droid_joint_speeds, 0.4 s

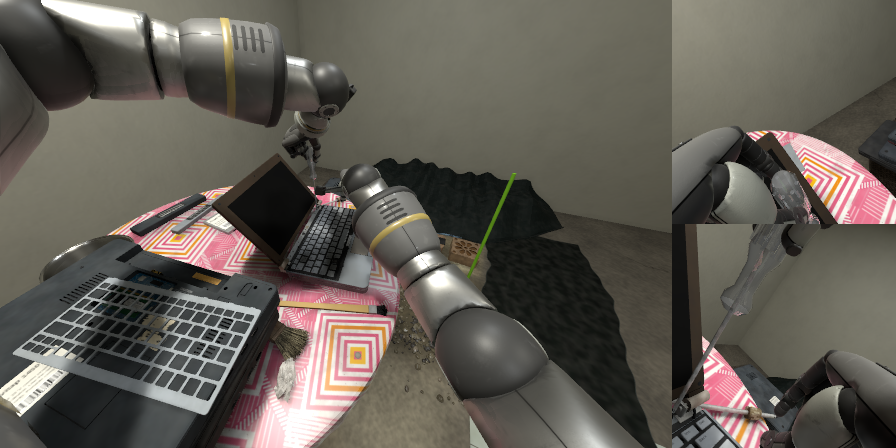R joints 114 -19 -44 47 8 -45 33, 916 237 68, 33 28 -90, 85 34 41, 7, tips 13 25 105, 13 53 106, 6 37 62, -8 34 55, -18 33 50. L joints -8 140 58 90 67 -87 136, 864 303 182, 38 -1 -92, -14 -99 -5, 7, tips 13 -24 104, 13 -51 105, 5 -38 52, -9 -36 47, -18 -35 43. Torso joints 4. Camera 413 35 386, 72 32 -61, 40 -91 0

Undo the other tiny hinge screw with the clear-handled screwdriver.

[0.00, 0.00, 0.00, 0.00, 0.00, 0.00, 0.00, 0.91, 0.000, 0.000, 0.000, 0.000, 0.000, 0.000, 0.000, 0.000, 0.000, 0.000, 0.000, 0.000, 0.000, 0.000, 0.000, 0.08, -0.26, -0.02, 0.21, -0.16, 0.47, -0.56, 1.00, 0.000, 0.000, 0.000, 0.000, 0.000, 0.000, 0.000, 0.000, 0.000, 0.000, 0.000, 0.000, 0.000, 0.000, 0.000, 0.000]
